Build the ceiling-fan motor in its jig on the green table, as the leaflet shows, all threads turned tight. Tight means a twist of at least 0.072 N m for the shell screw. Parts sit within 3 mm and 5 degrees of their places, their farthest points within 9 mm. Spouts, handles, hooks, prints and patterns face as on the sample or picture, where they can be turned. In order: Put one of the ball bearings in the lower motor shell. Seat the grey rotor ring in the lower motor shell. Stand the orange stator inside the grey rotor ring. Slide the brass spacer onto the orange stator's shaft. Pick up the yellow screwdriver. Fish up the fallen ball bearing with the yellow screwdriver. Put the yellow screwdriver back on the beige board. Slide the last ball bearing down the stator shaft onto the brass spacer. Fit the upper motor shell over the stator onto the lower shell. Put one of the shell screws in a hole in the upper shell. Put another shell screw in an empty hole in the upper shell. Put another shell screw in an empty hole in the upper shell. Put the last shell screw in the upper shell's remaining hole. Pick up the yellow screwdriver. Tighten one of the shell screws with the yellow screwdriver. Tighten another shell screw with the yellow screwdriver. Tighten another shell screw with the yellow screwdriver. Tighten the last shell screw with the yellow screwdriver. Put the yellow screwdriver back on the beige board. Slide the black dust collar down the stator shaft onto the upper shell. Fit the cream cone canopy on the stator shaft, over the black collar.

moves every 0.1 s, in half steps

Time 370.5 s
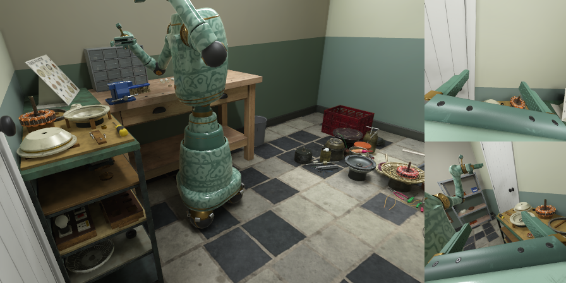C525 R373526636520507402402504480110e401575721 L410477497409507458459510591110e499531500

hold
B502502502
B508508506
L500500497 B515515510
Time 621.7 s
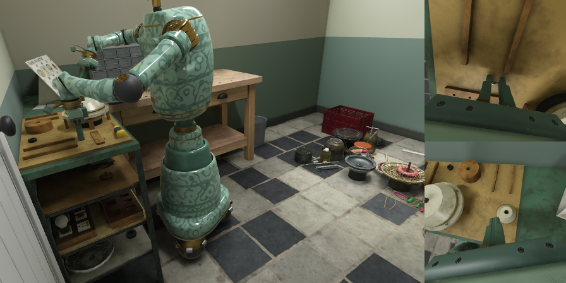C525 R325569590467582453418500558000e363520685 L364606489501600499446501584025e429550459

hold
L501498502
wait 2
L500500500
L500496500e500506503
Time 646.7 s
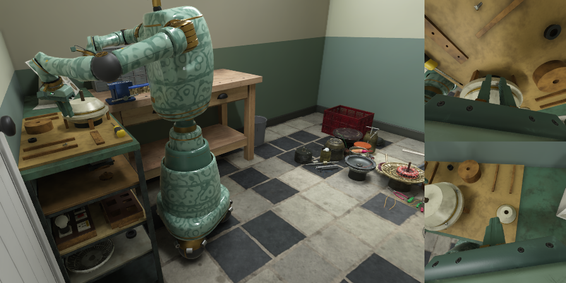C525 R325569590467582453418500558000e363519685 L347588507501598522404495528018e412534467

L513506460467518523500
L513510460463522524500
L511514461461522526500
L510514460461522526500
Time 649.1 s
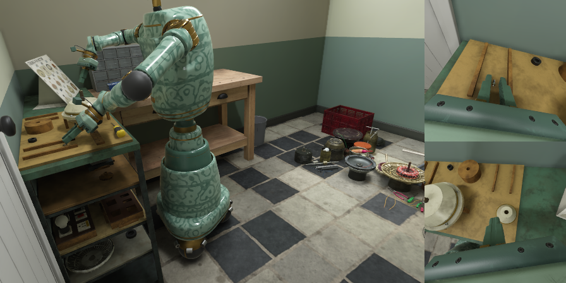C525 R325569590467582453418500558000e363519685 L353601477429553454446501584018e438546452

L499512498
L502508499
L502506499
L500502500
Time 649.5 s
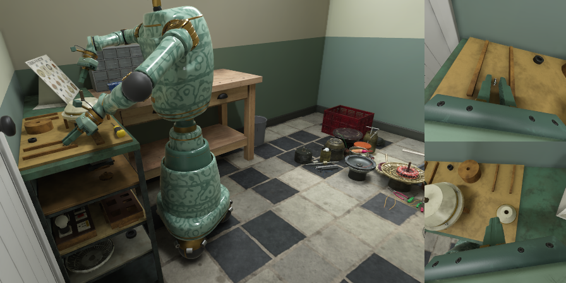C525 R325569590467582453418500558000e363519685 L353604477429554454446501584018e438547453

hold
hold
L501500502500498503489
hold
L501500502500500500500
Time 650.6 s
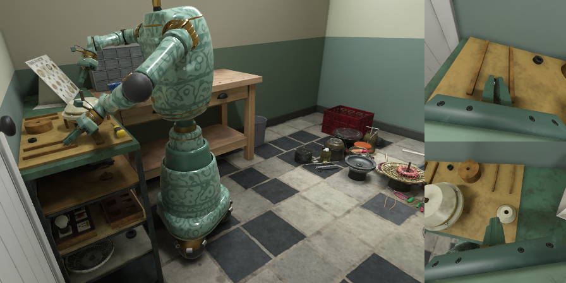C525 R325569590467582453418500558000e363519685 L353604477429553454446501584008e438548453

L500484500503494495500
L500478500506488492500
L501476502512476487500e475490508
L504474505518466479500
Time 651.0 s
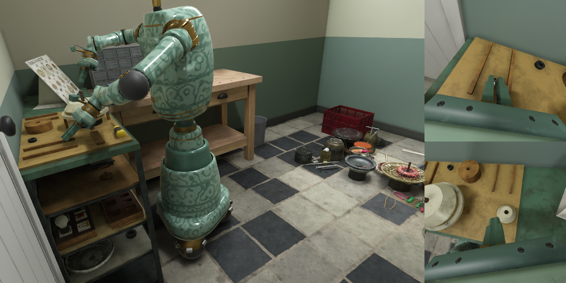C525 R325569590467582453418500558000e363519685 L354599477440562449435500576008e436546454

L508474509526460475500
L510476515530456474500
L514478519531454475500
L517478525533454479500
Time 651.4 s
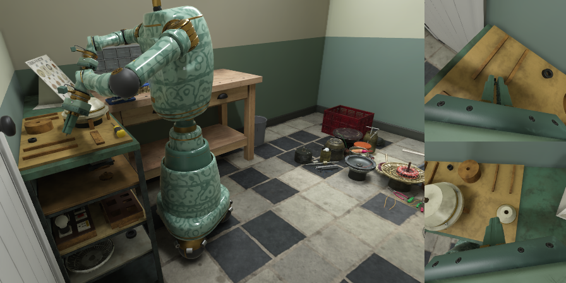C525 R325569590467582453418500558000e363519685 L356594480470581450414500551008e427545458

L518478530532452482500
L521480533534452484500
L523480536535452488500
L523482538534452494500
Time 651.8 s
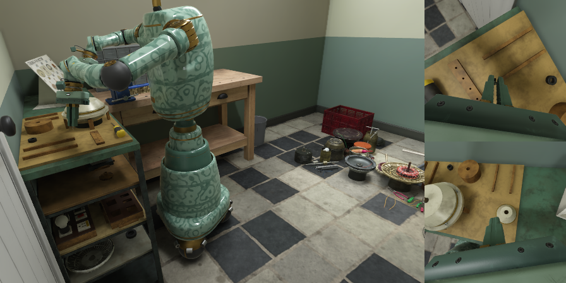C525 R325569590467582453418500558000e363519685 L360591486491593463402500522008e421540461

L524484543534454497500
L525486544533454498500
L524486546531452499500
L524488548530450503500
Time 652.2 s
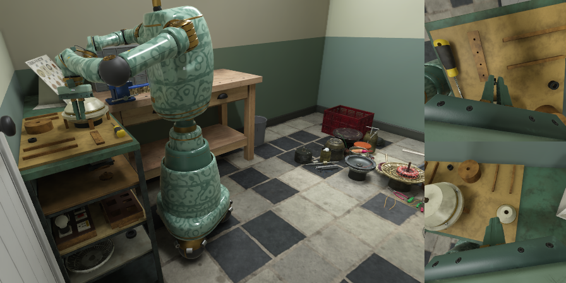C525 R325569590467582453418500558000e363519685 L365587497502599488402500481008e421536459

L526490551531450508500
L526490554529448509500
L525490555526448512500
L523492554522448513500
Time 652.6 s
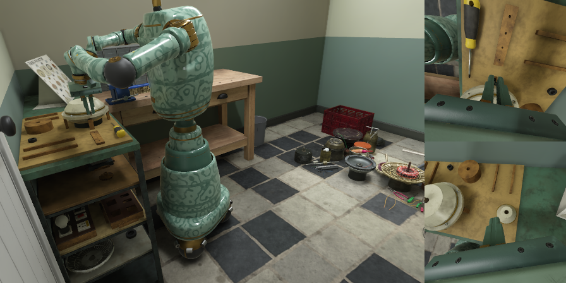C525 R325569590467582453418500558000e363519685 L371585509494599508417499445008e426537456

L522494552520448514500
L519496552518446514500
L517498549512446514500
L514500546509448513500e497516508
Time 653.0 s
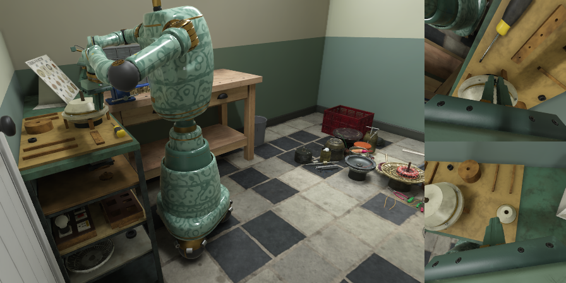C525 R325569590467582453418500558000e363519685 L374584519480597513441499419008e429539454

L510502545508450512500e486516515
L506502543508452509500e476510521
L499504535504462505500e470504524
L495506528503474503500
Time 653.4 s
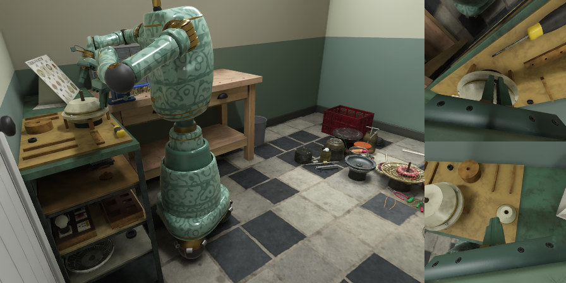C525 R325569590467582453418500558000e363519685 L375585528469595509472500404008e424541459

L495506518
L496504511498496501500
hold
hold
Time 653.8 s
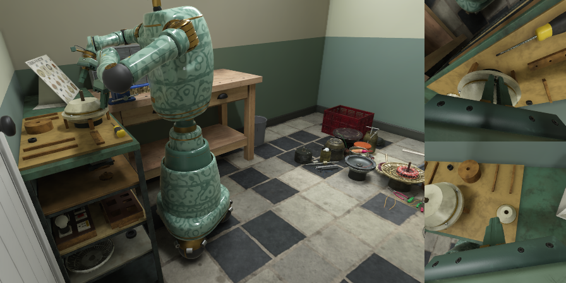C525 R325569590467582453418500558000e363519685 L374586531468594506478499402008e421542461

L500500500
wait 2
L502502499503500500500
L502504499504500499500
L502506499
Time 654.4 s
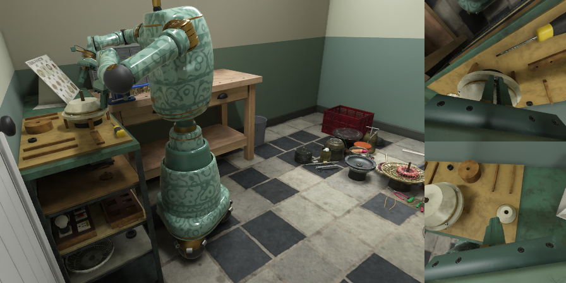C525 R325569590467582453418500558000e363519685 L374587530468594508478501403008e422543461

L500510500503500500500
L500512500
L500510500
L500508500
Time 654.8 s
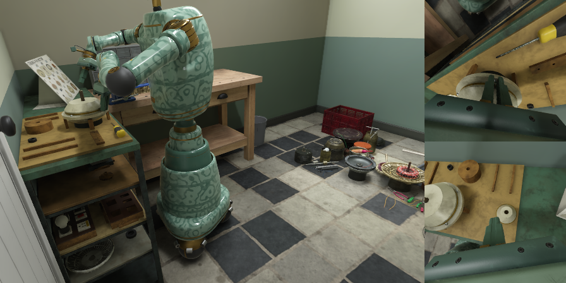C525 R325569590467582453418500558000e363519685 L374589530468594509478502403008e423545461

L501506502
L503504500
hold
hold
L500500500500500500500
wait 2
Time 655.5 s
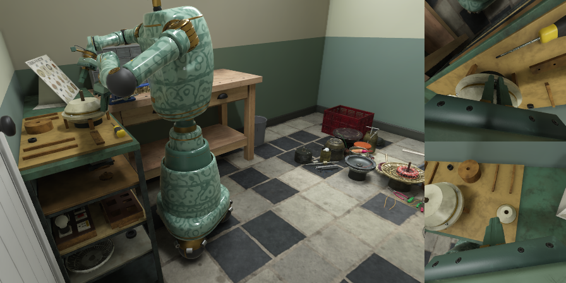C525 R325569590467582453418500558000e363520685 L374589530467594509478502403008e424545461

hold
L500500500500500500510
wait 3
L503498500
L503496500
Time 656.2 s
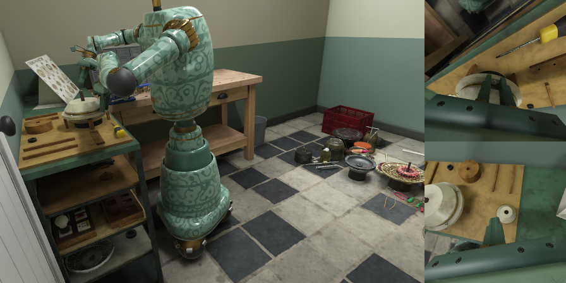C525 R325569590467582453418500558000e363519685 L374589530467594509478502403018e424545461

L507492496499502498500
L515484487497508497500
L523480475495516494500
L534488460492530488500
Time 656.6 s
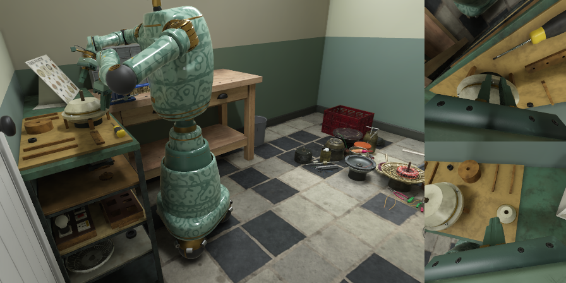C525 R325569590467582453418500558000e363519685 L376587528469595509474501404018e425542458

L543500449490542485500
L548510442487550482500
L549516441483554480500
L549522441483554480500
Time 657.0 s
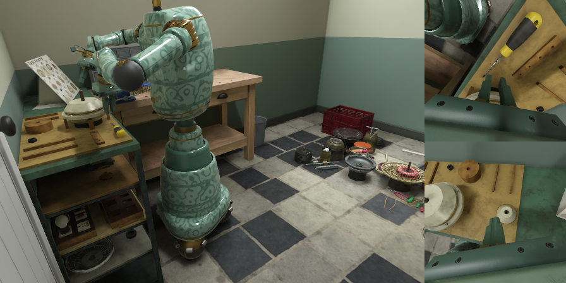C525 R325569590467582453418500558000e364519685 L387588515486599508440498420018e434538451

L546524444486550481500
L540524449487542482500
L530522461489532488500
L519518476495518494500
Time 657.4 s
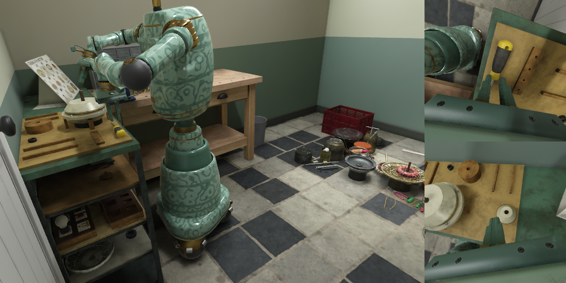C525 R325569590467582453418500558000e364519685 L395593505500600501417500444018e441538448

L511510488497508497500e511514501
Le504508502
hold
L500500500
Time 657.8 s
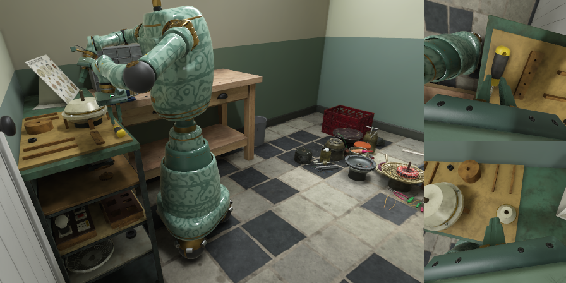C525 R325569590467582453418500558000e363519685 L397595503501600500415501447018e442539448

hold
L500500500500500500536
L500500500
L500504500
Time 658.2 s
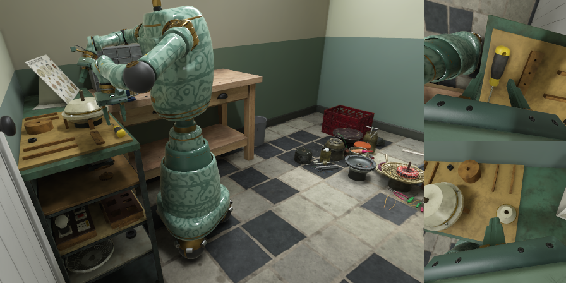C525 R325569590467582453418500558000e363519685 L396595503501600500415501447054e442539448

L499510498
L499518498498502501500
L499524498
L499528498500502500500
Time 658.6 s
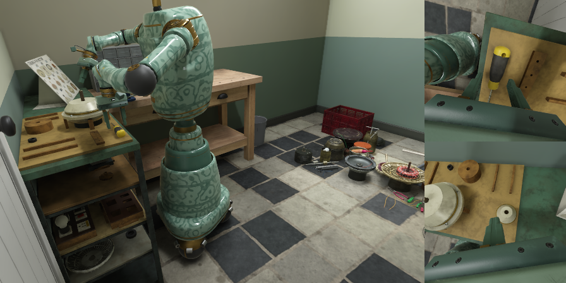C525 R325569590467582453418500558000e363519685 L396599503501600499415500448054e443542448

L499528498
L502528499
L500520500
L501512502
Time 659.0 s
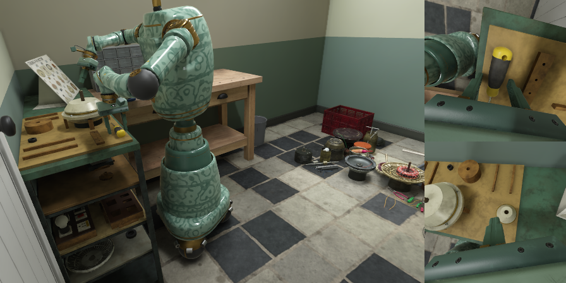C525 R325569590467582453418500558000e363519685 L396605502501600499415500448054e444545449

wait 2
L500500500
hold
L501500502500500500460
L503498500500500500460
L502498499500500500460
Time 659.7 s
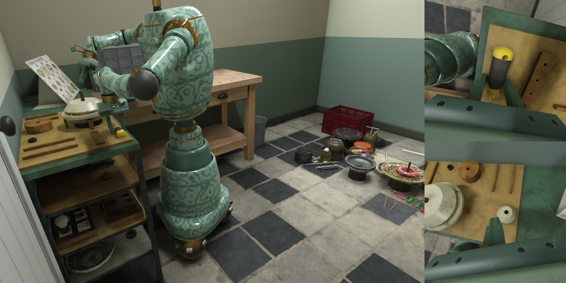C525 R325569590467582453418500558000e363519685 L396605503501600499414500448039e444546449

L500500500500500500490
L500500500500500500490
L500500500500500500490
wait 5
Re503508500
hold
